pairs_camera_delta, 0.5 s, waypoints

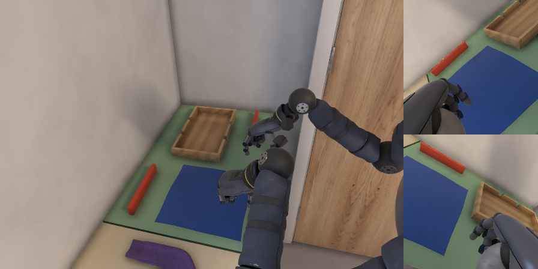R 183 63 920, 3 86 51, -91 -19 37, 39, tips 15 9 125, 15 84 125, 6 44 74, -10 40 66, -21 39 59. L 94 175 778, 12 74 66, 88 23 -42, 39, tips 15 -10 125, 15 -84 125, 6 -44 75, -10 -40 66, -21 -39 60. Base. Camera 1444, -6 -80 -59

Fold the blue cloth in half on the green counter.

R: position x=+2 y=-1 z=+0 rotation rx=+0.0 ry=+0.0 rz=+0.1 grip=+1 thumb thumb_x=+0 thumb_y=+0 thumb_z=+0 index index_x=+0 index_y=+0 index_z=+0 middle middle_x=+0 middle_y=+0 middle_z=+0 ring ring_x=+0 ring_y=+0 ring_z=+0 little little_x=+0 little_y=+0 little_z=+0 | L: position x=+2 y=-1 z=+1 rotation rx=+0.0 ry=+0.0 rz=+0.0 grip=-1 thumb thumb_x=+0 thumb_y=+0 thumb_z=+0 index index_x=-1 index_y=-1 index_z=+0 middle middle_x=+0 middle_y=+0 middle_z=+0 ring ring_x=+0 ring_y=+0 ring_z=+0 little little_x=+0 little_y=+0 little_z=+0 | base forward=+26 left=+1 turn_left=+4.1
